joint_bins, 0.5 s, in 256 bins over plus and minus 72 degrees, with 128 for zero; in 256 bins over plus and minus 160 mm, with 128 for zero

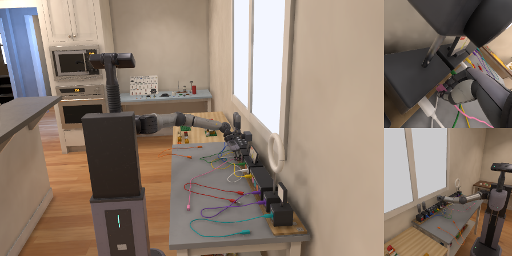R joints 82 29 -75 69 57 -58 88, 195 -672 856, 4 -20 -98, -98 -20 0, 8, tips 14 30 105, 16 51 106, 3 49 105, -10 43 102. Torso joints 761. Base. Camera -1510 -333 1582, 96 -4 -29, -5 -100 -4

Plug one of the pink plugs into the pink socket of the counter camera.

125 134 127 117 129 123 132 0 129 131 126 128 126 127 128 126 127 128 127 128 128 128 128 128
